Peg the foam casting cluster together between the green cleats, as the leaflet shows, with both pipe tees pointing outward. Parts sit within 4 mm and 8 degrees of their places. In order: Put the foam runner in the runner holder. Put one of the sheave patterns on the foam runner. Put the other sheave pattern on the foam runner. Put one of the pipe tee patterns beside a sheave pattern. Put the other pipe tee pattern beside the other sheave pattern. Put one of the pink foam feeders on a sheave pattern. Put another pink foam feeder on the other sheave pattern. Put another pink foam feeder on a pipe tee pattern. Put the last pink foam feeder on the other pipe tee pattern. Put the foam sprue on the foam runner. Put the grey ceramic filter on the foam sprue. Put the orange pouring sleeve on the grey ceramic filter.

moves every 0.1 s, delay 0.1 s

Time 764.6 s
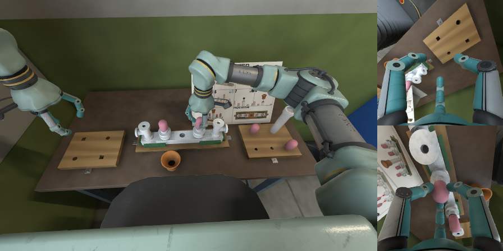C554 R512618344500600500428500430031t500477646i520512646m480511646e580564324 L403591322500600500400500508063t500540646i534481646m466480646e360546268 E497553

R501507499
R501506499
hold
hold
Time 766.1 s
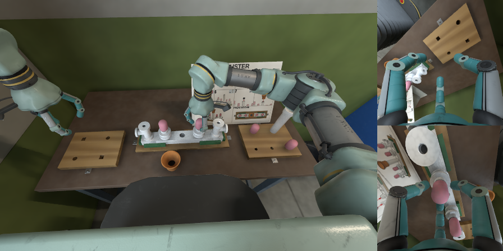C554 R512621344500600500428500430050t500467647i529517647m472516646e580565324 L403591322500600500400500508063t500540646i534481646m466480646e360546268 E497553

Ri501500500
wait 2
R501492499
R502485498
R507472496
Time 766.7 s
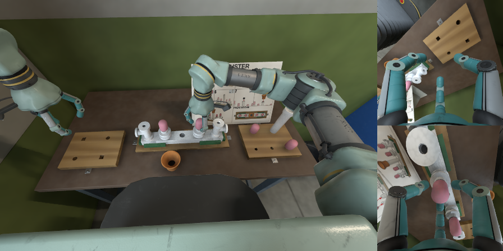C554 R512619344500600500428500430052t500466647i529517647m471517647e580564324 L403591322500600500400500508063t500540646i534481646m466480646e360546268 E497553

R515464493
R532464486
R547472480
R560485475
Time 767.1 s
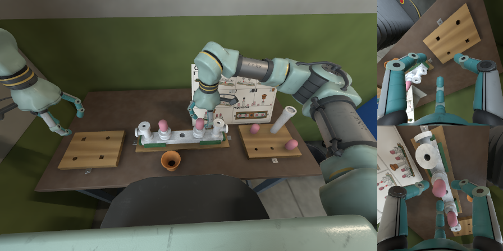C554 R519609341500600500428500430052t500466647i529517647m471517647e587558322 L403591322500600500400500508063t500540646i534481646m466480646e361546268 E497553

R566497472
R569506471
R569512472
R570515474
